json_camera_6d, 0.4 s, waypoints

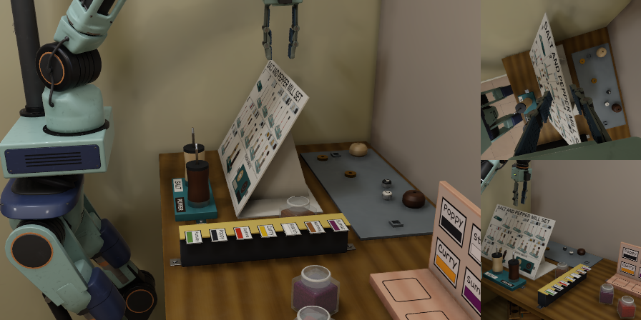R 101 -280 1424, 1 87 49, 99 -8 11, 46. Base. Camera 599, -1 -93 -36
{"arm": {"position": [0.101, -0.280, 1.424], "rotation": [-0.135, -0.485, 0.864, 0.991, -0.077, 0.112], "gripper": 0.046}, "base": [0.000, 0.000, 0.000]}

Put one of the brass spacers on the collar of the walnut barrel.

{"arm": {"position": [0.179, -0.265, 1.474], "rotation": [0.031, -0.509, 0.860, 0.999, -0.019, -0.047], "gripper": 0.046}, "base": [0.000, 0.000, 0.000]}
